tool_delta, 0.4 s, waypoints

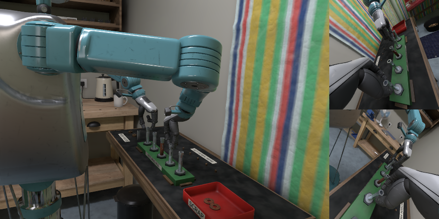R 36 307 848, 1 100 0, -42 1 91, 12, tips 16 28 124, 16 66 125, 7 43 74. L -62 309 1050, 0 100 0, -89 0 46, 12, tips 15 -28 124, 15 -66 126, 7 -43 73. Base. Camera 422, 1 21 98, 100 -4 0

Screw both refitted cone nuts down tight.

R501500500499500423501t500500500i500500500m500500499 L499500500500500425501t501500500i500500500m500500501 B500500500
